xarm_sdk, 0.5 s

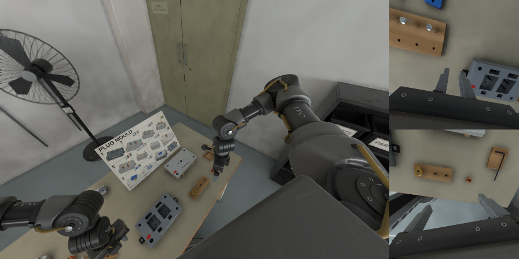R 381 -300 147, 0 1 -100, 72 -69 0, 110. L 310 195 95, 0 0 -100, 41 -91 0, 24. Base. Camera 124 -37 770, 64 -33 -69, -45 -89 0
right.set_servo_cartesian([380.8, -299.7, 147.1, -179.7, -0.2, 46.2])
right.set_gripper_position(850)
left.set_servo_cartesian([309.8, 195.5, 94.6, 179.9, 0.2, 24.4])
left.set_gripper_position(189)
base.move(0.0, 0.0, 0.0)

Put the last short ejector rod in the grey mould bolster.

right.set_servo_cartesian([380.5, -299.9, 147.2, -179.8, -0.2, 46.2])
left.set_servo_cartesian([268.2, 341.4, 95.7, 180.2, 0.2, 24.4])
